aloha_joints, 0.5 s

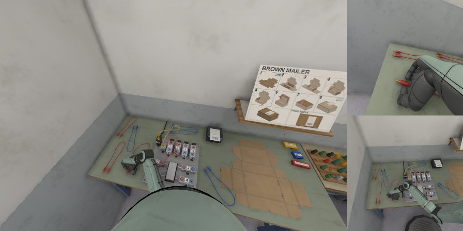R joints -31 3 91 36 -72 -31, 395 358 -2, -30 16 -94, 45 89 0, 14, tips 22 33 129, 23 80 130, 7 52 90, -14 48 80. Torso joints 771. Base. Head 7 46. Camera 110 9 893, 69 8 -72, 11 -99 0
[-0.535, 0.053, 1.585, 0.623, -1.255, -0.534, 0.12, 0.022, 0.033, 0.129, 0.023, 0.080, 0.130, 0.007, 0.052, 0.090, -0.014, 0.048, 0.080, 0.771, 0.000, 0.000, 0.000, 0.115, 0.801]

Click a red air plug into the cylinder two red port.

[-0.535, 0.053, 1.583, 0.623, -1.255, -0.534, 0.04, 0.022, 0.038, 0.129, 0.024, 0.071, 0.130, 0.007, 0.052, 0.090, -0.014, 0.048, 0.080, 0.771, 0.000, 0.000, 0.000, 0.115, 0.802]
